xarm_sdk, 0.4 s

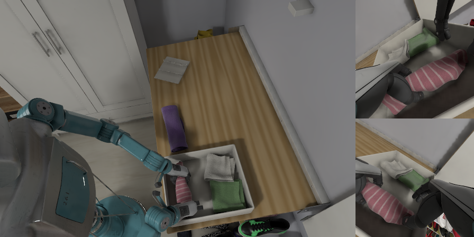R 523 -80 869, -4 24 -97, 100 1 -4, 54, tips 15 12 124, 21 82 125, 4 82 125. L 508 50 806, -10 -18 -98, -99 -9 12, 21, tips 15 -29 124, 21 -65 125, 4 -65 125. Base. Camera 560 -319 1915, -1 55 -84, 98 -14 -11
right.set_servo_cartesian([523.4, -79.5, 868.7, -177.8, -14.1, 90.2])
right.set_gripper_position(482)
right.move_thumb(14.8, 12.2, 124.3)
right.move_index(21.2, 81.6, 125.2)
right.move_middle(3.8, 81.5, 125.5)
left.set_servo_cartesian([508.3, 50.2, 806.1, 172.9, -9.9, -83.5])
left.set_gripper_position(182)
left.move_thumb(15.1, -29.2, 124.4)
left.move_index(20.9, -64.8, 125.1)
left.move_middle(3.9, -64.5, 125.0)
base.move(0.0, 0.0, 0.0)

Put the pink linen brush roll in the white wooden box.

right.set_gripper_position(486)
right.move_thumb(14.8, 11.9, 124.3)
right.move_index(21.1, 81.4, 125.2)
right.move_middle(3.9, 80.9, 125.5)
left.set_servo_cartesian([507.7, 54.3, 806.1, 172.9, -10.0, -83.5])
left.set_gripper_position(170)
left.move_thumb(15.2, -30.2, 124.2)
left.move_index(21.9, -63.8, 125.1)
left.move_middle(3.9, -64.1, 125.7)
base.move(0.0, -0.1, 0.0)
